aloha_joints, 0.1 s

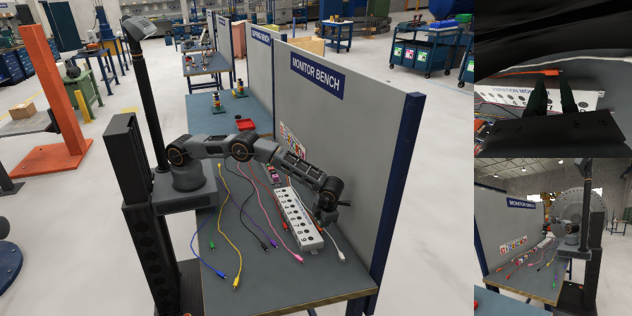R joints 39 70 46 12 74 -43, 550 -342 68, 1 26 -97, 0 -97 -26, 24. Torso joints 573. Base. Camera 135 -1137 853, 12 86 -49, 98 -18 -8
[0.674, 1.218, 0.798, 0.217, 1.292, -0.754, 0.25, 0.573, 0.000, 0.000, 0.000]

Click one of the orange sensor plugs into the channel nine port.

[0.679, 1.248, 0.788, 0.218, 1.274, -0.763, 0.25, 0.573, 0.000, 0.000, 0.000]
